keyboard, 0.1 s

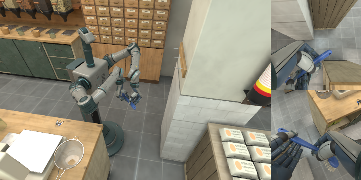R -50 834 783, 69 72 -12, -66 55 -51, 0, tips 16 39 122, 21 58 122, 4 51 122, -13 54 119, -28 67 107. L -8 806 714, -50 73 -46, -75 -63 -20, 21, tips 15 -29 122, 21 -65 123, 5 -66 123, -12 -66 119, -28 -68 108. Camera 1897, 1 68 73, 100 -2 0

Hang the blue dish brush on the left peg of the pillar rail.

R> x1 thumb -1 1 0 L> r1 w1
